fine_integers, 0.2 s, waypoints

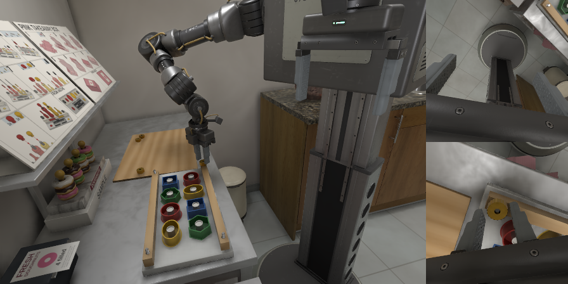R 284 -335 77, 0 0 -100, -12 99 0, 36. L 322 138 396, 0 0 -100, 0 -100 0, 110. Base. Camera 681 302 506, -52 -73 -44, -79 61 -8
28353,-33536,7713,1828,-31354,-42,3647,32151,13761,39594,-31404,-10,12,11000,0,0,0

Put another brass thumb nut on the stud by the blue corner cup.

30339,-35559,8722,3310,-31236,-45,3647,32137,13773,39592,-31407,-10,9,11000,0,-2,3
